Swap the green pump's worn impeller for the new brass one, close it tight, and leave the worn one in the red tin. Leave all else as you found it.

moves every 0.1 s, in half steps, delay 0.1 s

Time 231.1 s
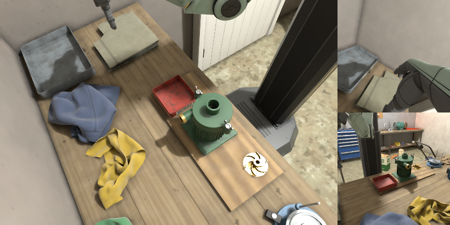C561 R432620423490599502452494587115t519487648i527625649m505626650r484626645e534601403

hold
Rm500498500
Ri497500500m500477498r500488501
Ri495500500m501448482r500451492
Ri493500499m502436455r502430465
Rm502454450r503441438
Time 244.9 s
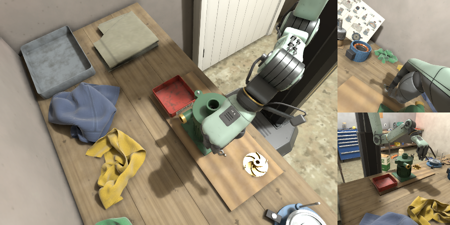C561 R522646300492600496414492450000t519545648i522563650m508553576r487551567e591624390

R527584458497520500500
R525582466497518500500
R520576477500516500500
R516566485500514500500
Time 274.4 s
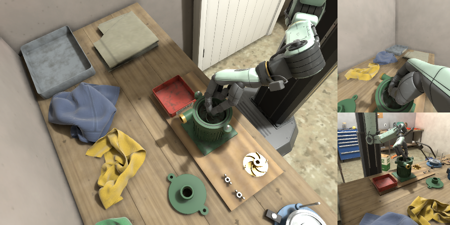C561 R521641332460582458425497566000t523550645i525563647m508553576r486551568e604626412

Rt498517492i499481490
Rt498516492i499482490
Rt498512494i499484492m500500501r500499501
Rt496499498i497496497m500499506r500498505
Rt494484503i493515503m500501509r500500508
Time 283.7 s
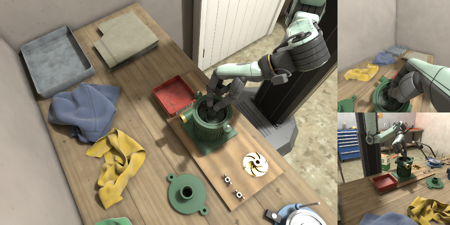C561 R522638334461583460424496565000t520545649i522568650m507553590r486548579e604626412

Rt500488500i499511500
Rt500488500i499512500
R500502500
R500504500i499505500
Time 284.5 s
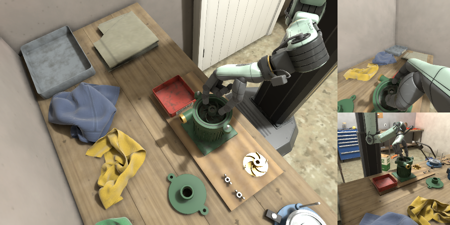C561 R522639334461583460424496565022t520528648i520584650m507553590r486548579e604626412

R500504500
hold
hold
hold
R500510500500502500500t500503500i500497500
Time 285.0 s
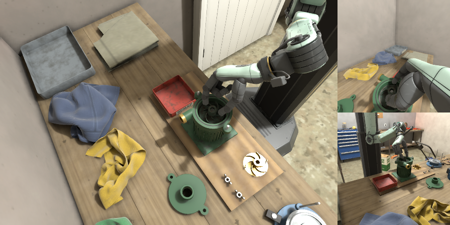C561 R522639334461583460424496565022t520528648i520584650m507553590r486548579e604626413

R500518500t500505500i500495500
R501520498
R500516500t500504500i500495500
R500510500t500503500i500495500
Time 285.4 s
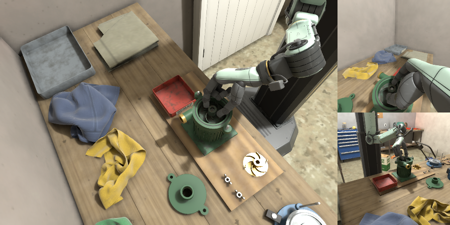C561 R522643334461583460425496566015t520532648i520580650m507553590r486548579e604626413

Rt500503500i501495500
Rt500504500i500499500
hold
Rt499504500
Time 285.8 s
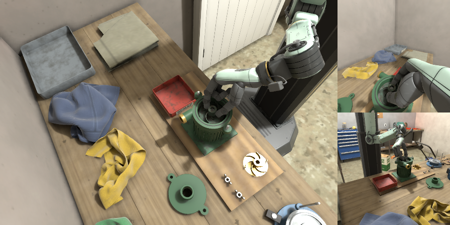C561 R522644334461583460425496566011t520535649i521578651m507553590r486548579e604626414

Rt499504500
Rt499504500
Rt499500500i500497500
Rt499506498i501491498m500500498r500500499
Rm500500497r500500498
hold
R500502500r500500498
Rt500507498m500499498
Rt500509498i501491498
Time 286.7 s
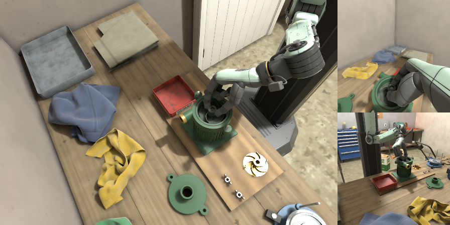C561 R522643334460583460425496566007t521538649i521577650m508552586r486548577e604626414

hold
Rt500511497i502489497m500500499r500501499
Rt500513497i502488497m500500499r500501498
Rt500514496i502487496m500500498
hold
Rt500516495i502485495
hold
Rt500518494i502483495r500500499
hold
Rt501520493i503482494m500500499
Rt501521493i503481494r500500499
Ri504480493m500500499
Rt501522492i504479493m500500499
Rt501524492i504478492
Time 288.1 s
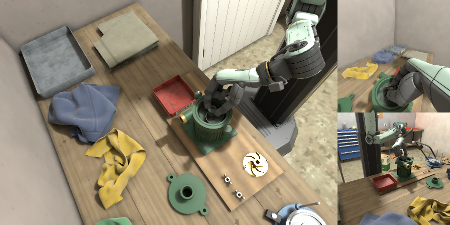C561 R522643334460583461425496566006t521539649i521575650m508552583r486549573e604626413

hold
Rt501525491i503476491m500500499r500501499
Rt501526491i503475491
Rt501527490i503474490m500500498
Rt502528489i505474490r500500499
Rt502529489i505473490
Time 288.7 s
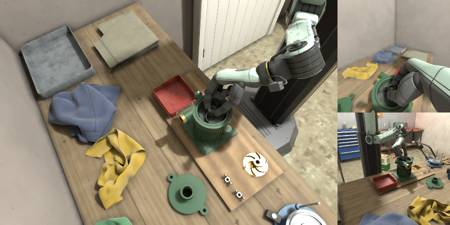C561 R522643334460583460425496566006t521539649i521575650m508552581r486550572e604626413

Rt502530488i505472489
Rt501531488i503471488
Rt502532487i504470488m500501499r500500499
hold
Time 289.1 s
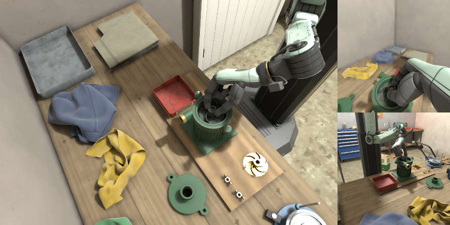C561 R522643334460583460425496566005t520539649i521575650m508552580r486550572e604626413

Rt503533486i506469487
Rt503534485i506468486
Rt503535485i506467486
Rt503536484i506466485m500500499
Ri506465484r500501499
R498498499t503538483i506464484
R498496499t503538482i506463483
R498494499t503539482i506463482
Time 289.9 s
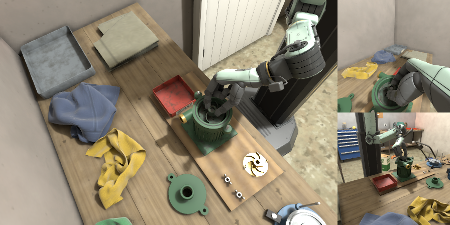C561 R522643334460583461425496567005t521539649i521575650m508553579r486551570e604626413

R500492500t504540481i507462482
Rt505541480i508461481
Rt505542480
R500492500t505542479i508460480
Rt505543478i508459479m500500499r500500499
hold
R500490500t506545477i509457478
hold
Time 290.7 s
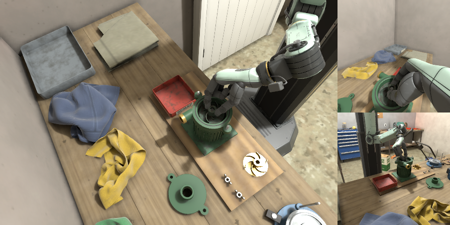C561 R522643334460583461425496567005t520540648i521575650m508553578r486551569e604626413

R500488500t506546476i509456476
Rt507547475i510455475
hold
Rt507548473i510454474m500501499r500500499
hold
Rt507549472i510452472
R499486502t508550472i511451472m500500499
hold
R499484502t507550471i511450470r500501499
hold
R500482503
hold
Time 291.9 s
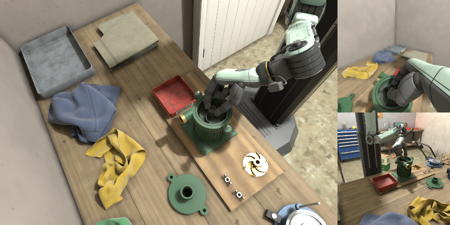C561 R522643334461583461425496566005t520540648i521575650m508554576r486552567e604626413

hold
R500484503499502502500
R502486501499504502500
R502486501499506502500
R502486501499508502500
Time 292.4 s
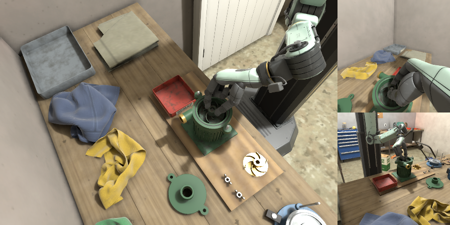C561 R522643333460583461427497568005t520541648i521575650m508554576r486552567e604626412

R500486503
hold
hold
R500484503500498503500
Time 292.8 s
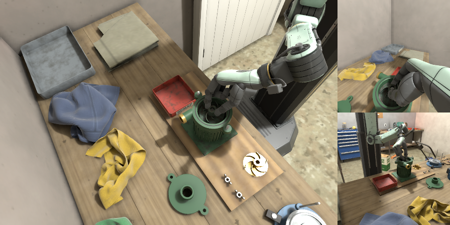C561 R522643333459583463429497571005t519541648i521576650m508554576r486552567e603626410

hold
R500482503499496502500
R499480504
R501478506500496503500
R502478504
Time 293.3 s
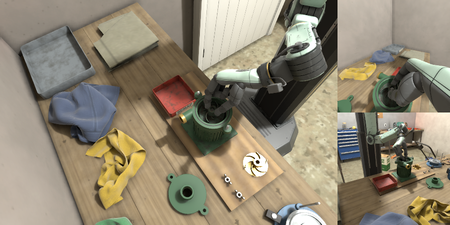C561 R522642333459583462428497570005t518541648i521575650m508554576r486552567e603626411

R502482504
Rt506542475i510455472
R502496504
hold
R502498501500500500500
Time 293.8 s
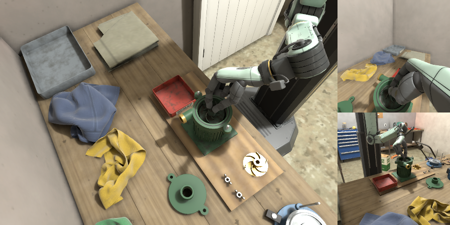C561 R522640333459583462428496569000t521549646i522570649m508554576r486552567e603626411

hold
hold
hold
R500500500500500500500
hold
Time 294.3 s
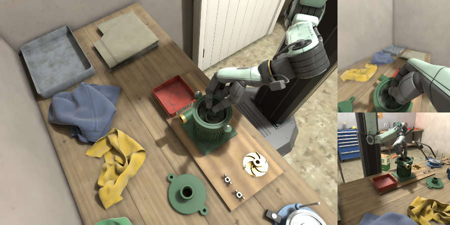C561 R522640333459583462428496569000t521549646i522570649m508554576r486552567e603626411

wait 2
Rt506541475
R500498503t505536480i509460477m500500501r500499501
R502496504502498501500t501514494i503481492m500499506r500498506
R502496504t499487502i499506500m500499510r500498507
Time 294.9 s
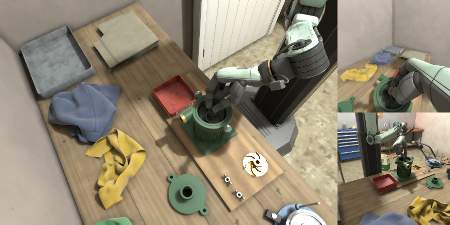C561 R522640333459583461428496569000t521549646i522570649m508554576r486551568e603626410

R502496504500498500500t498479502i498514501m500499511r500496509
Rt498477503i498517502r500498508
R502500501500498500500t499487501i498511501
R500502500500496500500t500497500i499503500m500500502r500501502
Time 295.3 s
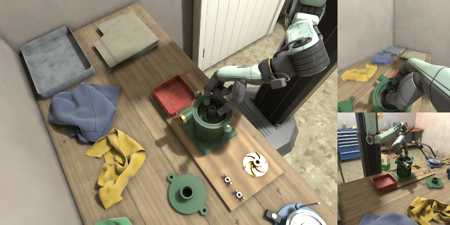C561 R522640334459583461427496568020t519529649i520584650m508553588r486547579e603626411

Ri500499500
R499500502500498500500
R500500500500498500500
R500500500500498500500
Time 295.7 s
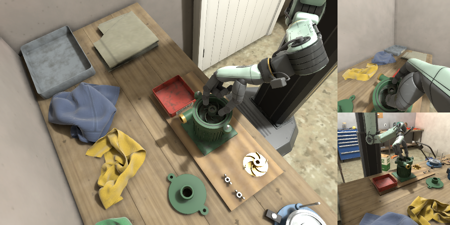C561 R522640334460583460426496567021t519528648i520584650m508552590r486548579e604626412

hold
hold
R500506500t500503500i500497500
R500514500t500504500i500495500
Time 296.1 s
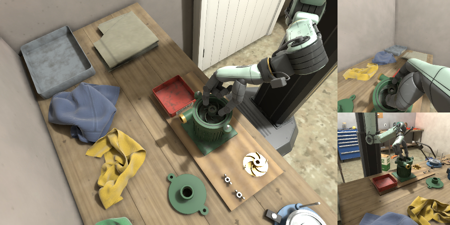C561 R522640334460583460425496566021t519528648i520584650m508552590r486548579e604626413

R499516502t500504500
R499512502501498498500t500504500i501495500
Rt500503500i501495500
R500502500500500500500t500503500i501495500
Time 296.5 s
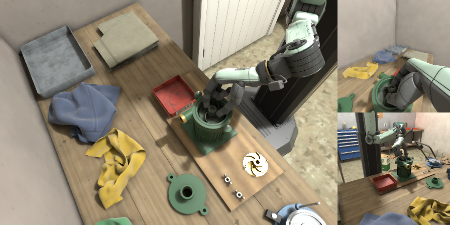C561 R522643334461583460424496565013t520533648i521578650m508552590r486548579e604626414

Rt500503500i500495500
Rt500501500i499500500
Rt501512497i502487496m500500498r500500499
Rt502526491i505473489m500499496r500500496
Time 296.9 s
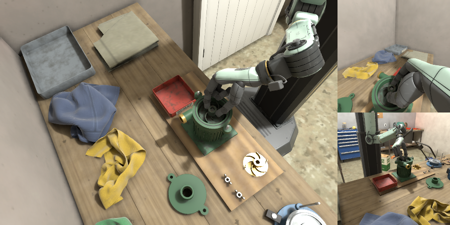C561 R522643334461583460425496566011t520535649i521576651m508552590r486548579e604626414

Rt504535485i507464483
Rt503533486m500500496r500500496
Rt502534486i506465484m500500496r500500497
Rm500500496r500500497
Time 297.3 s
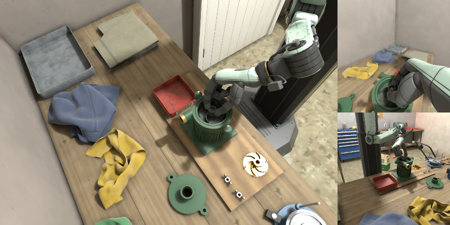C561 R522643334461583460425496566006t521538648i521574650m508552585r486548575e604626414

Rm500500496r500501497
Rm500500496r500501497
hold
Rt502533486m500500497r500501497
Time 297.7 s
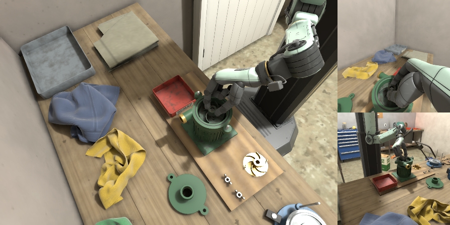C561 R522643334461583460425496566005t521538648i522574650m508552580r486549571e604626414

R501498498
Rm500501498r500501498
hold
Rm500502498r500502499
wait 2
R501496498500506500500
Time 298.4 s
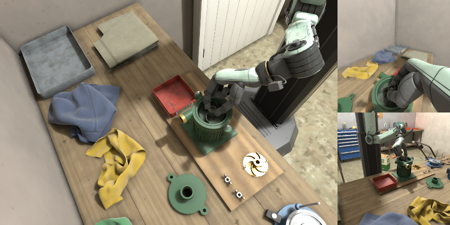C561 R522643334461583460425496566006t521539648i522574650m508554576r486552568e604626413

R502494497500514500500
R502492497500518500500
R504490498500518500500
R504490498502516501500
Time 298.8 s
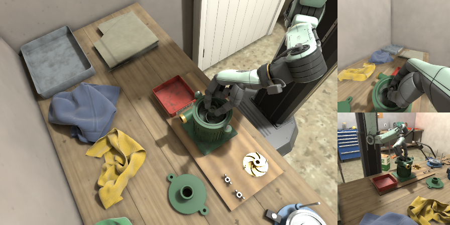C561 R522643334457583464431496573006t519539647i522574650m508554575r486552567e603626410

R503490500502512501500t505531487
R503492500500508500500
hold
hold
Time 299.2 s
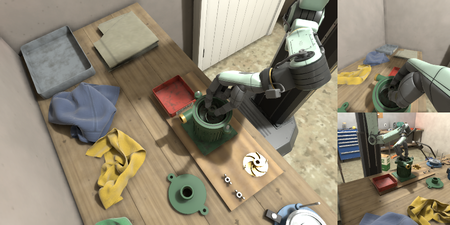C561 R522642333454583468439496579006t518540647i522574650m508554575r486552567e601626405

R502498501
hold
R502496501502504501500t507531488i506464483
R503492500502510501500
R503488500500510500500
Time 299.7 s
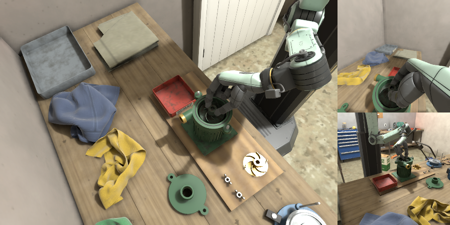C561 R522642333453583469440496580006t518539647i522574650m508554575r486552567e600626404

R503488500500506500500
R502484501
R502498501500500500500
Rt509533487
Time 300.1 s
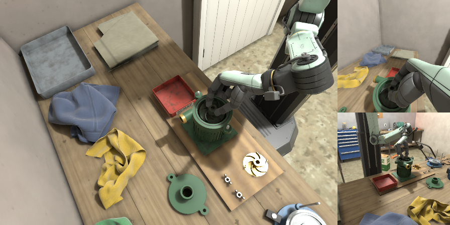C561 R522641333452583472444496583006t517539648i521573650m508554575r486552567e599626402

hold
hold
hold
hold
